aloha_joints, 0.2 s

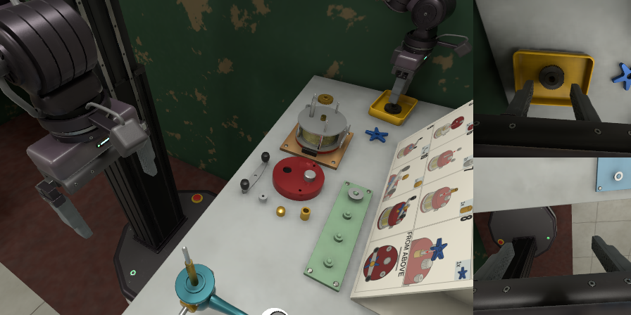R joints -49 -8 9 133 -14 -83 1, 209 -242 176, 0 0 -100, 0 -100 0, 110. L joints 20 20 13 47 -38 -67 5, 496 421 56, 0 0 -100, -20 -98 0, 51. Torso joints 916. Base. Camera 485 -369 489, -39 60 -70, 86 51 -3
[0.354, 0.344, 0.220, 0.820, -0.657, -1.174, 0.084, 0.47, -0.856, -0.142, 0.157, 2.320, -0.238, -1.450, 0.026, 1.00, 0.916, 0.000, 0.000, 0.000]

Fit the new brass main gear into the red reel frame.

[0.351, 0.343, 0.224, 0.830, -0.662, -1.180, 0.088, 0.46, -0.860, -0.142, 0.156, 2.326, -0.238, -1.452, 0.026, 1.00, 0.915, 0.000, 0.000, 0.000]
